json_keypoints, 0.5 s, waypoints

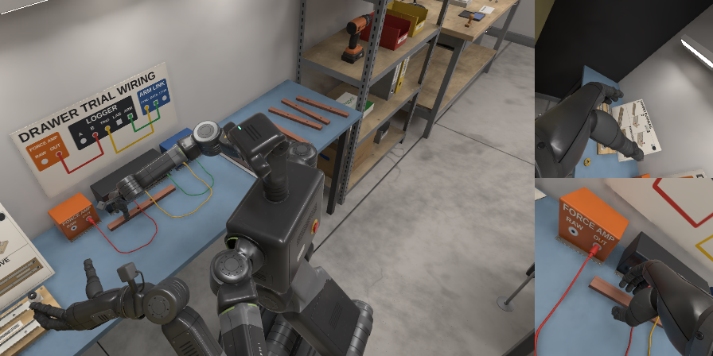R 613 53 886, 2 6 -100, 95 -30 0, 37, tips 15 21 125, 21 73 125, 4 73 125, -13 74 122, -28 75 109. L 258 466 1304, 96 -23 -14, -22 -97 10, 96, tips 15 12 123, 21 -106 124, 4 -106 125, -13 -107 122, -28 -104 102. Base. Camera -272 630 1994, 31 -63 -71, -90 -44 0
{"right": {"points": [610.4, 45.9, 1006.2, 585.5, 61.8, 886.5, 639.6, 44.7, 886.4], "thumb": [15.1, 21.3, 124.7], "index": [21.4, 73.2, 125.3], "middle": [3.6, 72.8, 125.3], "ring": [-12.6, 73.6, 121.6], "little": [-27.7, 75.3, 109.3]}, "left": {"points": [142.7, 493.9, 1321.3, 245.6, 409.9, 1310.3, 270.9, 522.5, 1298.6], "thumb": [15.0, 12.0, 123.1], "index": [21.1, -105.7, 124.2], "middle": [3.9, -106.2, 125.3], "ring": [-12.6, -106.9, 121.5], "little": [-28.2, -104.4, 102.2]}, "base": [0.0, 0.0, 0.000]}

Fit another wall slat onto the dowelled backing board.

{"right": {"points": [609.4, 36.0, 1007.8, 584.6, 53.0, 888.2, 638.7, 35.8, 888.0], "thumb": [15.3, 21.1, 124.7], "index": [21.4, 73.3, 125.3], "middle": [3.6, 72.9, 125.2], "ring": [-12.6, 73.9, 121.6], "little": [-27.6, 75.7, 109.3]}, "left": {"points": [140.8, 481.6, 1326.1, 243.6, 397.6, 1314.3, 269.0, 510.3, 1303.7]}, "base": [1.1, 5.9, -0.007]}
